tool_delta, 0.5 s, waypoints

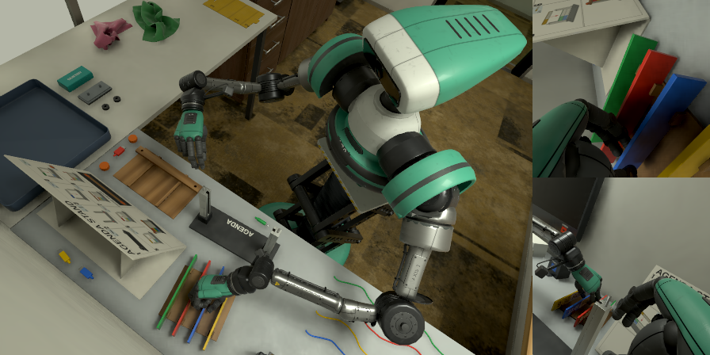R -62 774 519, 21 84 -50, -13 -48 -87, 36, tips 15 22 125, 23 72 126, 6 72 125, -10 40 66, -21 39 59. L -18 953 164, -20 84 -51, 93 0 -36, 16, tips 15 -31 124, 24 -62 125, 6 -62 125, -10 -40 66, -22 -39 59. Base. Camera 990, 13 84 52, 99 -16 0

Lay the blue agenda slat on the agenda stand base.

R500501500500500500501t501499500i500500500m500499500r500500500l500500499 L503500505502499500498t500498500i500502500m500502500r500500500l500500500 B500500500
